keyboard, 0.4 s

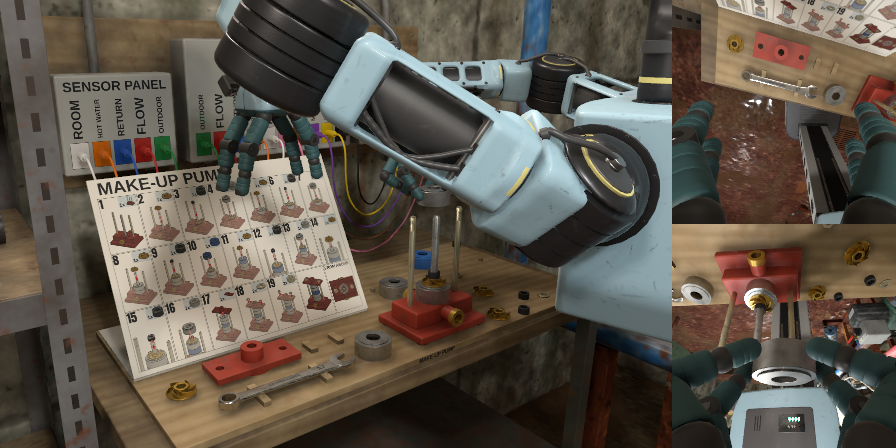R 159 242 1015, 29 84 -45, 84 0 54, 30, tips 18 -23 109, 19 23 109, -19 34 132, -19 -33 132. L -84 157 766, 0 100 0, 65 0 76, 112, tips 19 66 131, 19 -66 131, -19 -66 131, -19 66 131. Base. Camera 464, 0 28 96, 100 0 0

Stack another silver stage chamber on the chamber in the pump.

R> a1 f1 s50 q2 x1
